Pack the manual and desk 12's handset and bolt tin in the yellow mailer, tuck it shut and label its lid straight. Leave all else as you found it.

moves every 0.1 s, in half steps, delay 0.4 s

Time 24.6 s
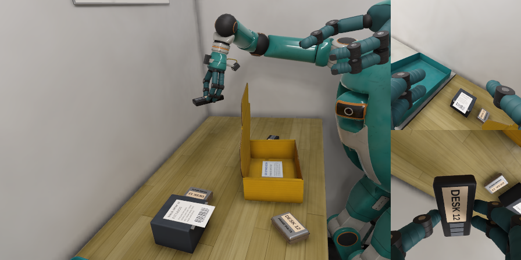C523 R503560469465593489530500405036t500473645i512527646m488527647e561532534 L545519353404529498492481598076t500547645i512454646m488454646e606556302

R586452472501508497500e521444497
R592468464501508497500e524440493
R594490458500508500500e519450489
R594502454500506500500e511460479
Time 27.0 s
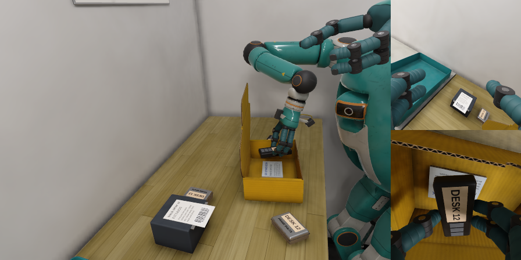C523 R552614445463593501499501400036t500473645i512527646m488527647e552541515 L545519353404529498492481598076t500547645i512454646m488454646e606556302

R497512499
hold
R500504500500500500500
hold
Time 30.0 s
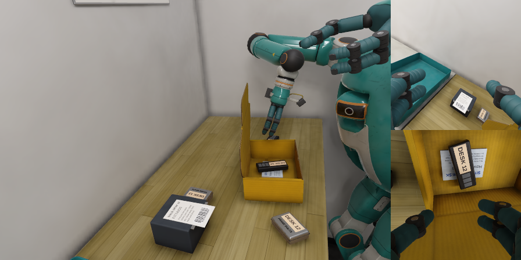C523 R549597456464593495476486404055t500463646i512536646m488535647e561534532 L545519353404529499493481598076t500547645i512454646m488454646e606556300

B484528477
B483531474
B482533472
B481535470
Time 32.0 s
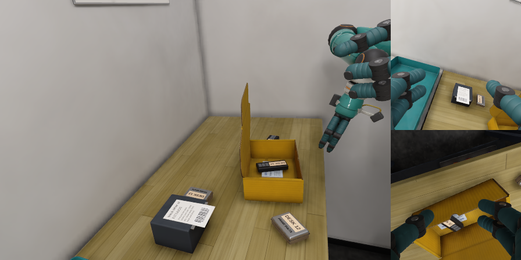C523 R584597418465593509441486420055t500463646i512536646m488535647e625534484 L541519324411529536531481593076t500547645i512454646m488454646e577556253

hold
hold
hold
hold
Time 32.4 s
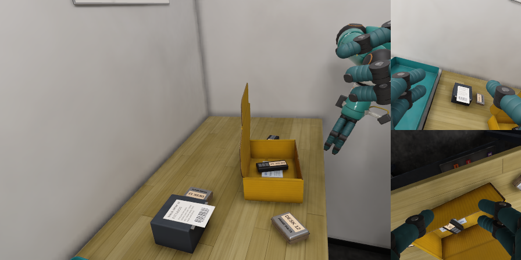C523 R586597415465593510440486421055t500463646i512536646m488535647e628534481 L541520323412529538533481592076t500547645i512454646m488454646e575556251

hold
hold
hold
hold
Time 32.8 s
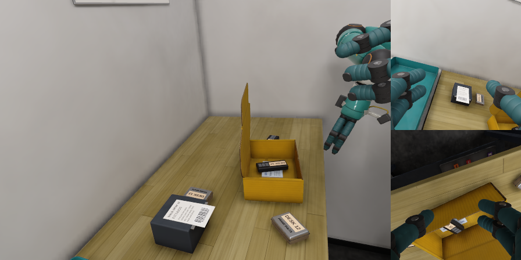C523 R586597416465593510440486421055t500463646i512536646m488535647e627534481 L541520323412529538533481592076t500547645i512454646m488454646e575556251

L498502501
L495506508496502498500
L490512515495506496500
L488518519494508494500e492506507
L484524524491510493500e487510513
L481528530490512492500e487506513
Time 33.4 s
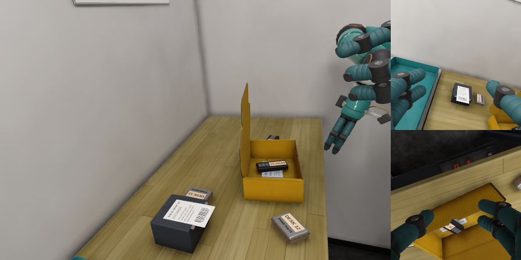C523 R586597416465593510440486421055t500463646i512536646m488535647e627534481 L541520323412529538533481592076t500547645i512454646m488454646e576556251

L479536536489512490500e487506510
L480542540487514489500e483508515
L480544544487518489500e484508516
L480552549486520488500e484508516
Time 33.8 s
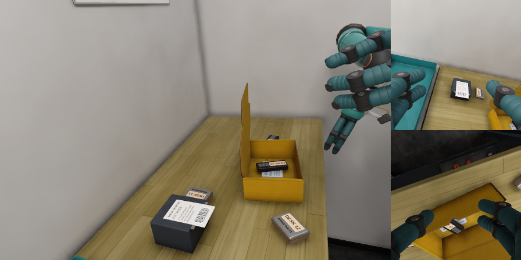C523 R586597416465593510440486421055t500463646i512536646m488535647e628534481 L538524328416535541539485591076t500547645i512454646m488454646e573557253

L480562552484520489500e484510516
L482564555484522489500e482510520
L485568558483524487500e480508521
L487576557483524487500
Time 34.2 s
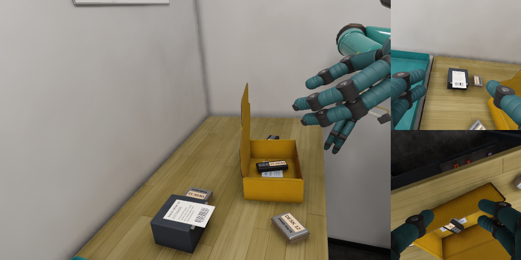C523 R586597416465593510440486421055t500463646i512536646m488535647e627534481 L533534338425547547548490587076t500547645i512454646m488454646e570558256

L492580556483524487500
L496584556481526488500e482506525
L498586552481526488500e484504524
L504588549483524487500e484506524
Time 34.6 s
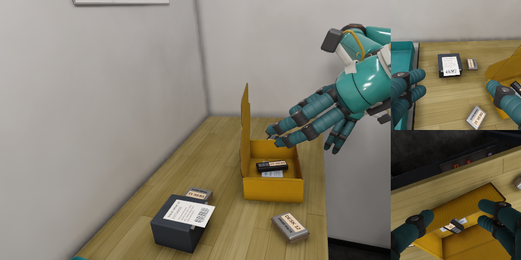C523 R586597416465593510440486421055t500463646i512536646m488535647e627534481 L530549350438560551561496579076t500547645i512454646m488454646e566560261

L506592545483524487500e482506525
L510590541482524490500e483504522
L513588534483524491500e486502520
L515586529485522490500e488502519
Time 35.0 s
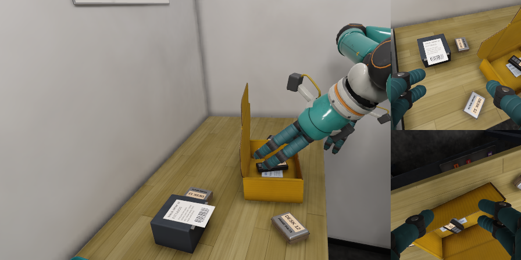C523 R586597416465593510440486421055t500463646i512536646m488535647e628534481 L529567362454572552575499566076t500547645i512454646m488454646e562561266

L516582523485520490500e488502519
L517580518486520492500e488502519
L517572513487518494500e490500515
L517568509487516494500e491500517
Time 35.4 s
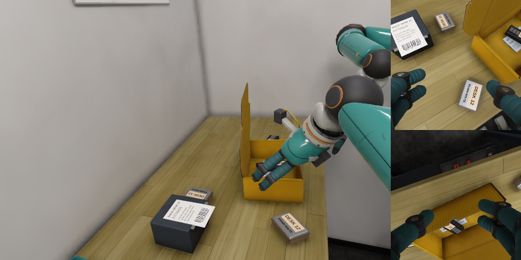C523 R586597416465593510440486421055t500463646i512536646m488535647e627534481 L531587370469582549585501552076t500547645i512454646m488454646e558562271

L515558505488514495500e492498514
L515554502491514496500e493500511
L513546499492512495500e494500510
L510536497493508497500e496498509
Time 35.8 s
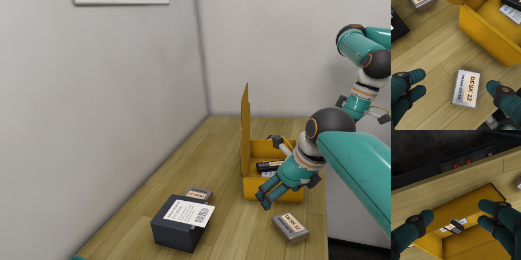C523 R586597416465593510440486421055t500463646i512536646m488535647e628534481 L535605374481588543592500539076t500547645i512454646m488454646e556562275

L508528498495506499500e497498507
L506520499496504498500e497500507
L502510499497502499500
hold
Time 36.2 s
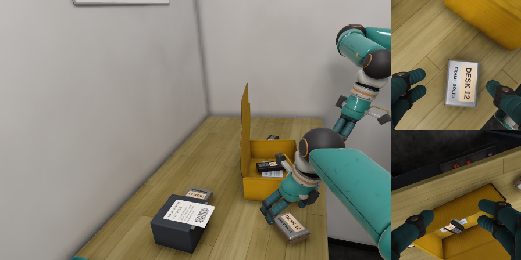C523 R586597416465593510440486421055t500463646i512536646m488535647e627534481 L538616374488592538595500530076t500547645i512454646m488454646e555562278

hold
hold
L502502499t500499500
L503508501
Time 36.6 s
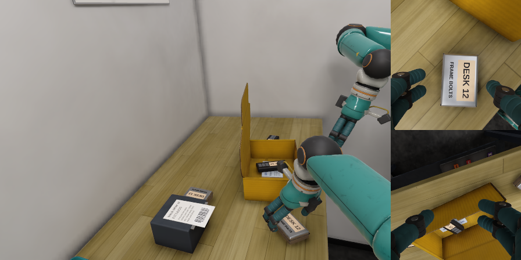C523 R586597416465593510440486421055t500463646i512536646m488535647e627534481 L539619374490593536596500528076t500547645i512454646m488454646e554562278

L503510501
L504510502
L504510502
L505512501
L503512501
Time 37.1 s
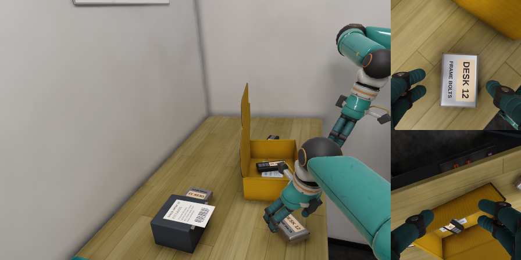C523 R586597416465593510440486421055t500463646i512536646m488535647e627534481 L539621374489593536596500528075t500547645i512454646m488454646e554563279

L501512502
L499510503
L501510502
L501512502
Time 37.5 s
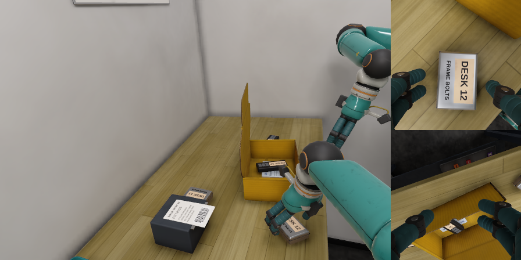C523 R586597416465593510440486421055t500463646i512536646m488535647e627534481 L540623374489593536596500528075t500547645i512454646m488454646e554564279

L501512502
L500512500
L500510500
L501510502
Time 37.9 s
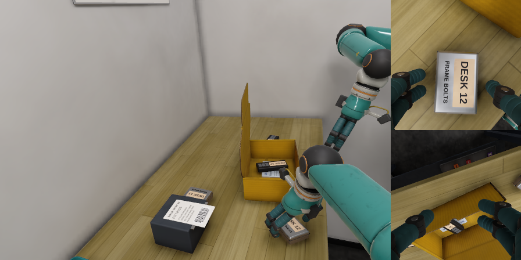C523 R586597416465593510440486421055t500463646i512536646m488535647e627534481 L540626375489593536596500528075t500547645i512454646m488454646e554566279

L500500500
Lm500501500
hold
hold
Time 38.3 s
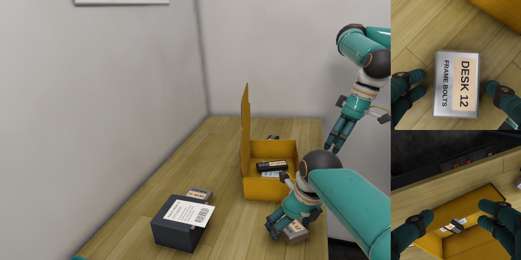C523 R586597416465593510440486421055t500463646i512536646m488535647e627534481 L540627375489593536596501528075t500547645i512454646m488454646e555567280

Lm500501501
hold
Lt500495500i500504500m500505500
L501500502t500488500i500512500m500512500
L501498502t500488500i500512500m500512500
Lt500488500i500512500m500512500
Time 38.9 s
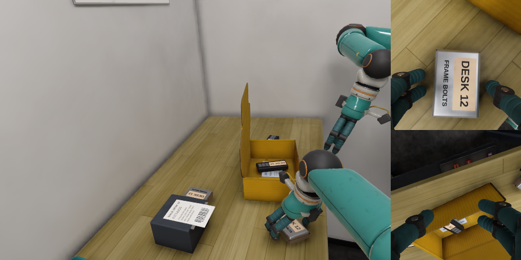C523 R586597416465593510440486421055t500463646i512536646m488535647e627534481 L540627375489593536596500528075t500547645i512454646m488455647e555567279

Lt500489500i500512500m500512500
Lt500497500i500502500m500503500
Lt500489497i500508498m500508498
Lt500480494i500514496m500514496
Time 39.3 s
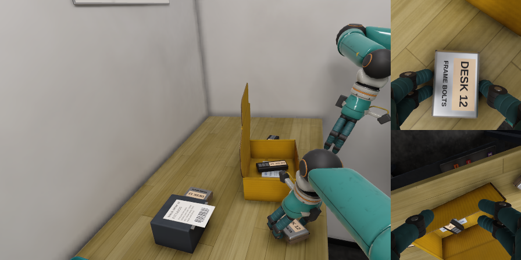C523 R586597416465593510440486421055t500463646i512536646m488535647e627534481 L540627375489593536596500528053t500535645i512465647m488465647e554567280

Lt500477493i500516496m500517496
Lt500477493i500518496m500518496
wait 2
Rt500509500i500492500m500492500 L499478503
Rt500512500i500488500m500488500 L500454507500502500500
Rt500512500i500488500m500488500 L501430521500510500500
Rt500504499i500498500m500497500 L503416533499518498500
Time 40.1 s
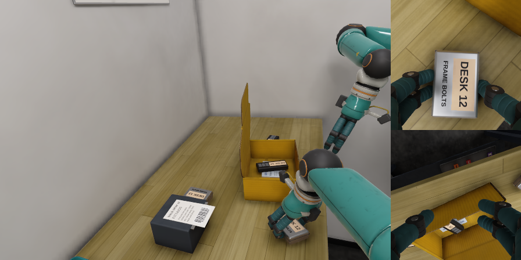C523 R586597416465593510440486421055t500463646i512536646m488535647e627534481 L540627375489593536596500528050t500534645i512466646m488467647e554567280

Rt500510497i500493499m500493498 L506412550499522498500
Rt500503499i500499500m500498500 L510422564497522499500
Rt500509497i500493498m500493498 L512438579498524501500
Rt500497502i500499501m500500501 L516458590500524500500
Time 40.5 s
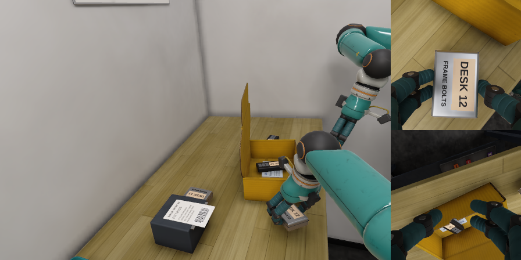C523 R586597416465593510440486421032t500475646i512525646m488524647e627534481 L541613379492593536598500521050t500534645i512466646m488467647e552561283

Rt500496502i500500501 L520482597502524499500
L521498599503524501500
L519512598501524502500
L513522592501524502500
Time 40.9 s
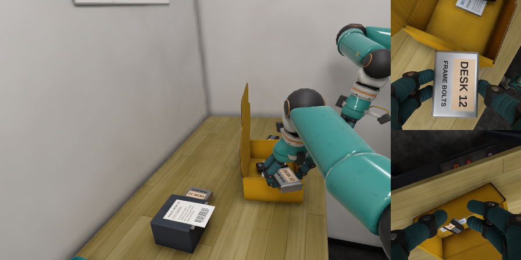C523 R586597416465593510440486421021t500482644i512521646m488520645e627534481 L544600395499593536600500503050t500534645i512466646m488467647e546558300

L491542563502522499500
L471558533502520499500
L469576511503514501500
L480582502503508501500
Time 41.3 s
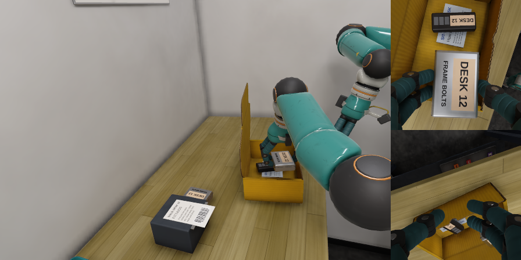C523 R586597416465593510440486421027t500477646i512522647m488521647e627534481 L548602417506593536599500485050t500534645i512466646m488467647e546561322

L493572500
L499554503501502502500
L502536503
L499522503
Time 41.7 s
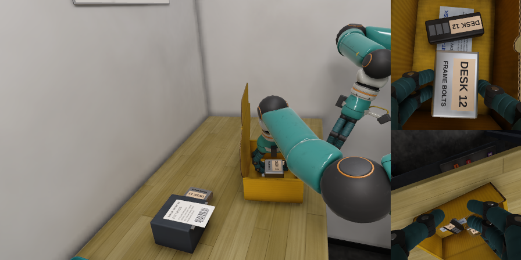C523 R585597416465593510440486421028t500477646i512522647m488521647e627534481 L543617421511593536596499474050t500534645i512466646m488467647e548569326

L500510500
hold
hold
hold
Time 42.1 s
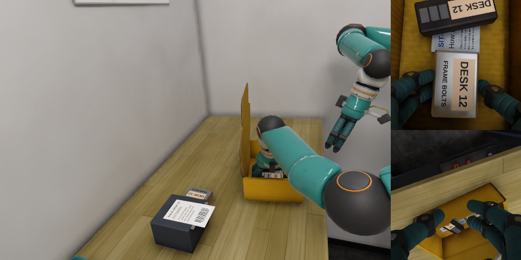C523 R586597416465593510440486421028t500477646i512522647m488521647e627534481 L542626422510593536596500473050t500534645i512467646m488467647e549573327

L500500500500500500500
hold
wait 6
Lt500484497i500513498m500513498
L500502500t500495499i500504499m500504499
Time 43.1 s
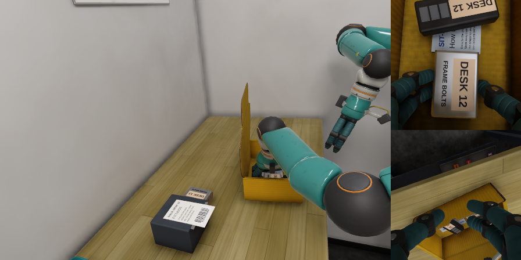C523 R586597416465593510440486421028t500477646i512522647m488521647e627534481 L543626422510592537596500473050t500534645i512466647m488466647e549573327

L500504500499500498500t500501500i500499500m500499500
L499506498t500502500i500498500m500498500
Lt500503500i500497500m500497500
Lt500504500i500496500m500495500
Lt500506500i500495500m500492500
Lm500492500
Lm500491501
L500504500t500501500m500492501
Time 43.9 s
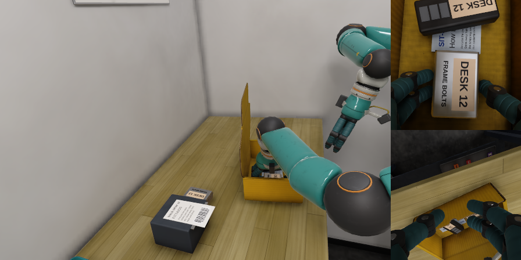C523 R586597416465593510440486421028t500477646i512522647m488521647e627534481 L543626422511592537596500473057t500538645i512463646m488465646e549573327

hold
Lm500493501
Lm500493501
hold
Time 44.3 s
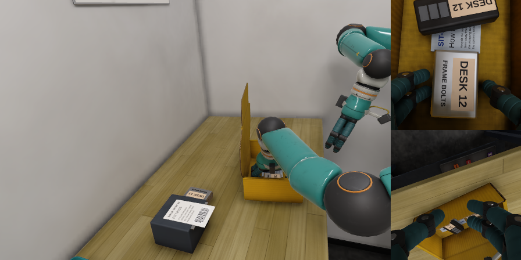C523 R586597416465593510440486421028t500477646i512522647m488521647e627534481 L543626422510593537596500473065t500542645i512460646m488461646e549573327

L497500499
L498484501
L500460504500498500500
L506428506503496505500m500502499
L511410498509494511500m500504499
L522408482513492518500m500504499
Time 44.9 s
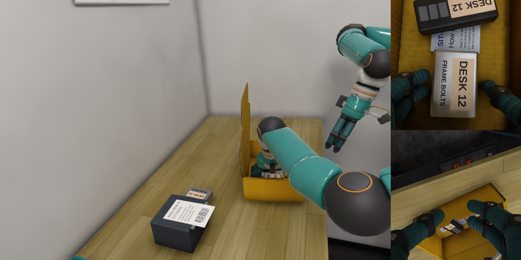C523 R586597416465593510440486421028t500477646i512522647m488521647e627534481 L543625422510593536596500473068t500542645i512459646m488455647e549573327

L529414467515490521500m500503500
L518420457518488522500
L505426453517488520500
L500446461511492514500
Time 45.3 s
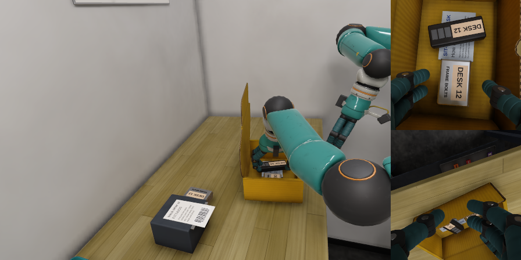C523 R586597416465593510440486421028t500477646i512522647m488521647e627534481 L545607421501591542597509477067t500542645i512459646m488457646e546565322

L499464475506494510500
L500482488503498505500
hold
hold
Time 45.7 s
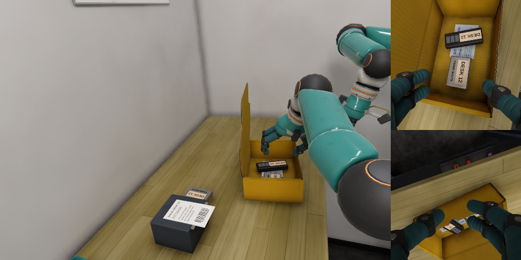C523 R586597416465593510440486421028t500477646i512522647m488521647e628534481 L547592412484584551596526488066t500542645i512459646m488459646e545558310

hold
hold
R495492519494508501500 L495494496t500495500i500505500m500505500
R488482542487516505500 L490488492501498502500t500488500i500512500m500512500
R477470567479526508500 L485480486t500488500i500512500m500512500
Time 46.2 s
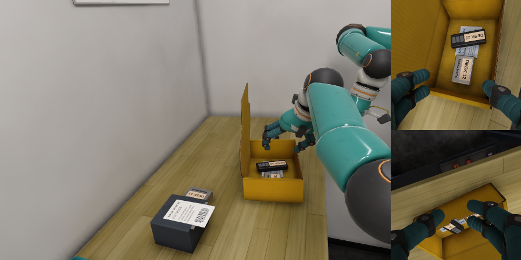C523 R586597416465593510440486421028t500477646i512522647m488521647e627534481 L547590410481583552595528489066t500542645i512459646m488459646e545557308

R466462580473532509500 L481474479501500502500t500488500i500512500m500512500
R457460584470534508500 L473466474501500502500t500498500i500501500m500501500
R450458583469536507500 L469462472502498503500t500491498i500507499m500507499
R444456582468536505500 L467460471t500495500i500505500m500505500
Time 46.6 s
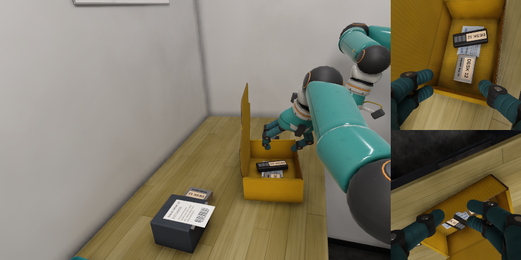C523 R583593424463593505432477431028t500477646i512522647m488522647e637534488 L545587409480583552595529490047t500533645i512468647m488468647e545555306

R445458579468534505500 L464460475501498502500
R445460579467536503500e529500510 L461462481502498503500t500498500i500502500m500502500
R443458580467536503500e514496503 L458462488502498503500t500489497i500509498m500508498
R440458580466534502500 L453466491502498503500t500497499i500503499m500503499
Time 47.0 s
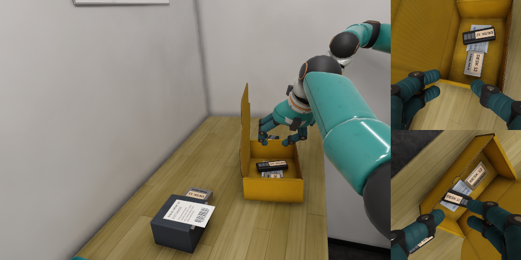C523 R572584442459591494418460459028t500477646i512522647m488522647e652535495 L539579403478582553595531491031t500524644i512476646m488475646e546551299

R440460580465532500500 L448474494t500503502i500499501m500499501
R439468581464532498500 L446486488502498503500t500506502
R439474581464534498500 L448498482i500497501
R441494577466534497500 L453510484502498503500
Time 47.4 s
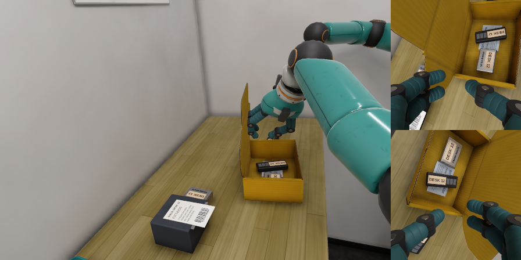C523 R560575460454587483412452493028t500477646i512522647m488522647e655535497 L530571399476580554594533493018t500517643i512482645m488481645e547548297

R446514569467530496500 L464516491
R459532545475524496500 L481516500
R474536518482516497500 L494514506
R489522504490508499500
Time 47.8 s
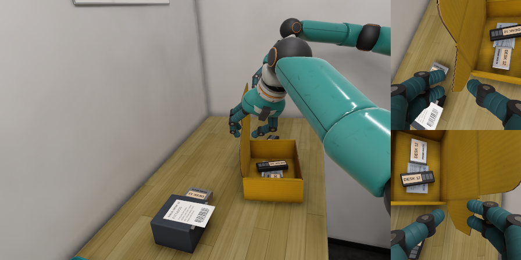C523 R546570477450582472414457527028t500477646i512522647m488522647e648538495 L519569396474579555593535494028t500523645i512478647m488478647e547548295

hold
L500500500501500502500
hold
hold
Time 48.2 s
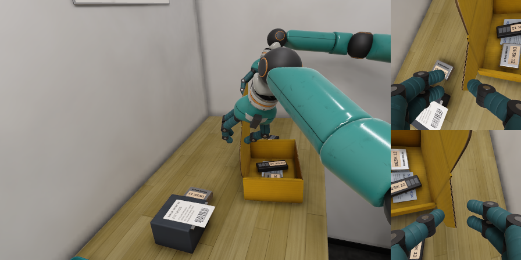C523 R540577483449579466417465544028t500477646i512522647m488522647e643544493 L516572397473579555593536494028t500523645i512478647m488478647e547549295

R496508493t500505500i500496500m500496500e502494499 L503508510t500496500i500505500m500505500
R494514485i500495500m500495500e502498499 L508518521t500495500
R493516481t500506500i500495500m500495500 L509526527t500495500i500505500m500506500
R493520481t500506500i500495500m500495500 L509528527t500495500i500505500m500506500
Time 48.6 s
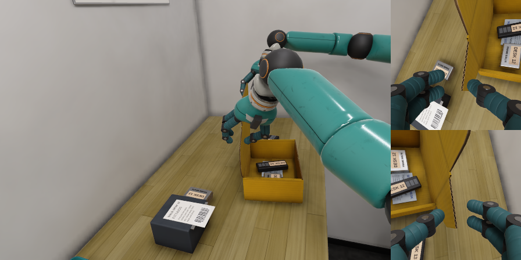C523 R540576483448579466417465544028t500477646i512522647m488522647e643544493 L516572397473579556593536494028t500523645i512478647m488478647e547550295

R493518484t500506500i500495500m500495500 L507524524t500495500i500505500m500506500
R494516485t500506500i500495500m500495500 L508520521t500495500i500505500m500506500
R497508490t500506500i500495500m500495500 L504512514t500495500i500506500m500506500
Rt500506500i500495500m500495500 Lt500495500i500506500m500506500
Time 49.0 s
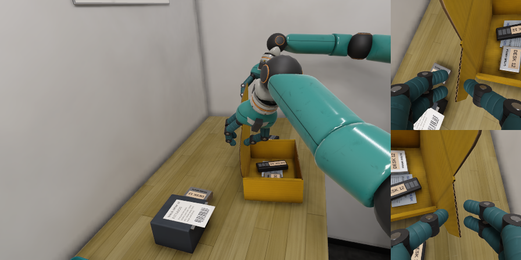C523 R539580479448579466417465544016t500484646i512517647m488516647e643544493 L518577402473579555593536494016t500517645i512484647m488484647e546552299

Rt500506500i500494500m500495500 Lt500495500i500506500m500506500
Rt500501500i500494500m500494500 Lt500495500i500506499m500505499
Rt500504498i500497499m500497499 Lt500497498i500503498m500504498
Rt500510494i500493496m500493496 Lt500491495i500507496m500508496
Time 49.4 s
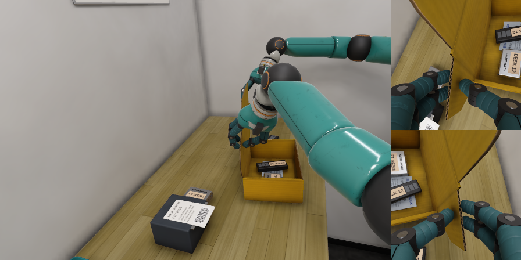C523 R538582477448579466417465544003t500491646i512511647m488511647e642545493 L519580405473579556593536495004t500511645i512490647m488491647e546554301

Rt500517491i500490494m500489494 Lt500486492i500511494m500512494
Rt500517491i500488494m500488494 Lt500485492i500512495m500512494
R500500500500502500500 L501498497500498500500m500512494
R503500498497512495500 L503498498500490493500
R506498499491520489500 L506498499501480486500
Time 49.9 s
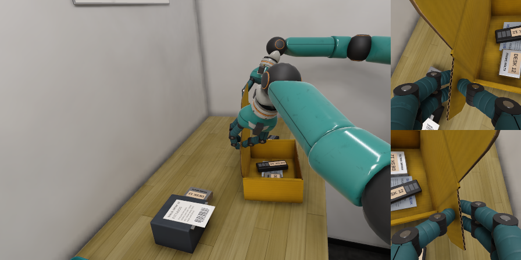C523 R538582477448579466417465544000t500492645i512509647m488509647e642545493 L519580405473579556593536494000t500509645i512492646m488493647e546554301

R508498498489526486500 L507498500503472482500
R507500496488530484500 L510498501504470479500
R509500495485530483500 L510498501504468479500
R509500495485530483500i500491496m500486494 L510498501504468479500i500508496m500514494
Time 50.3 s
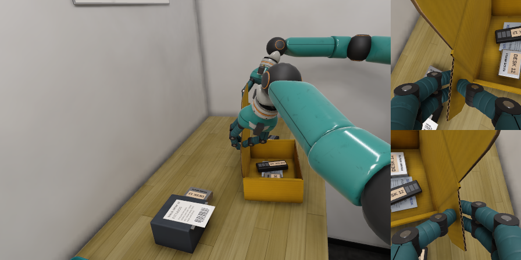C523 R538582477449579468419468549000t500493645i512508646m488508647e643544493 L519580405473580554595533499000t500509645i512493646m488493647e546553302

R509500492486530485500 L513500502504470479500
R511500491486532485500 L513498502504468479500
R512500488486532485500 L515498502505468481500
R512502488487532487500e507484500 L516500504506468483500i500506497m500516492
